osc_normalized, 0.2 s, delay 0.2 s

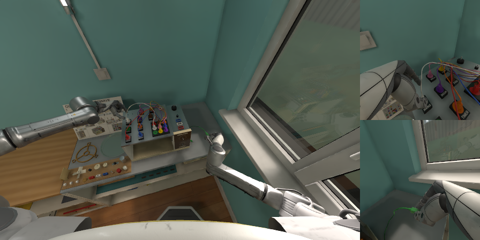R 585 -193 959, 65 34 -68, 49 -87 4, 0, tips 17 38 134, 17 61 135, 7 49 68, -11 46 60. L 667 356 1081, 3 -45 -89, -100 0 -4, 22, tips 14 -24 134, 16 -77 136, 7 -47 80, -11 -43 72. Base. Head 0 49. Camera 133 2 1636, 66 0 -75, 0 -100 0

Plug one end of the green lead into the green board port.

[0.024, 0.014, 0.291, 0.040, -0.115, 0.080, 1.00, -0.006, 0.000, 0.000, 0.000, 0.000, 0.000, 0.000, 0.000, 0.000, 0.000, 0.000, 0.000, 0.031, -0.126, 0.047, -0.001, 0.000, -0.048, 0.58, 0.000, 0.000, 0.000, 0.000, 0.000, 0.000, 0.000, 0.000, 0.000, 0.000, 0.000, 0.000, 0.000, 0.000, 0.000, 0.000, 0.000]
